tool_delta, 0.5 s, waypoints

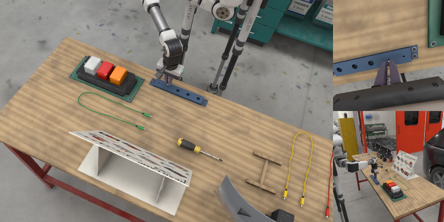R 94 1054 790, 1 100 0, -92 0 39, 8. Base. Camera 1106, 7 86 51, 100 -8 0

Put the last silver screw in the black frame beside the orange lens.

R527557467500500439499
